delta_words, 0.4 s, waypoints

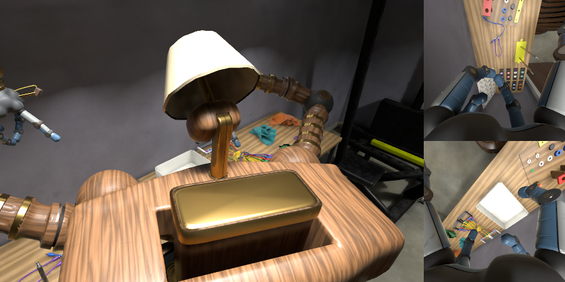R 33 643 1056, 0 100 0, -70 0 72, 163, tips 0 -148 155, 79 1 179, 0 35 132, -80 0 179. L -628 543 797, 0 100 0, 100 0 -7, 163, tips 0 149 155, 9 0 175, 0 -34 132, -10 0 176. Base. Camera 1170, 3 54 84, 100 -5 0

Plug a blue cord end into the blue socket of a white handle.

R right 0 close 1t500500500i501501500m500500500r500500500 L left 20 down 159 away 1 cw 5 tipleft 1t500500500i500500499m500501500r500500500 B500500500
